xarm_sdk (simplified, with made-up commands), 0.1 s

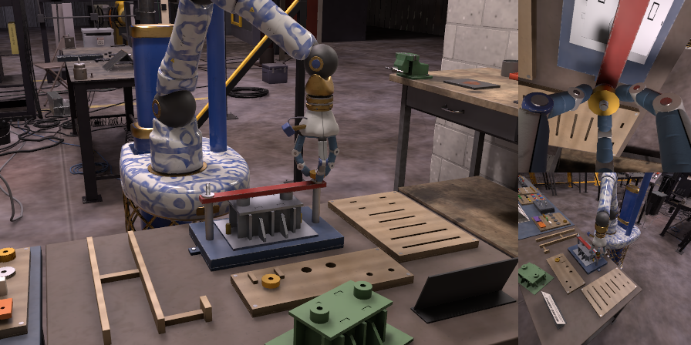R 391 257 974, 0 0 -100, -97 24 0, 30, tips 0 -24 147, 20 11 146, -19 11 146. Base. Camera 1464 -283 1388, -89 33 -33, 35 94 0
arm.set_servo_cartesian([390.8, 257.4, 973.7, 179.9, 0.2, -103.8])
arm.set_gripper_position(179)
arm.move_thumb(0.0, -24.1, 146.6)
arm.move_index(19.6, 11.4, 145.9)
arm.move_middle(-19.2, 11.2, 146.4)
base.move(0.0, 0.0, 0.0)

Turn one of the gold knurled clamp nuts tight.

arm.set_servo_cartesian([390.8, 256.5, 974.0, 179.9, 0.2, -132.4])
arm.set_gripper_position(89)
arm.move_thumb(0.0, -13.6, 142.6)
arm.move_index(7.7, 4.6, 140.4)
arm.move_middle(-7.1, 4.1, 140.7)
base.move(0.0, -0.1, 0.0)
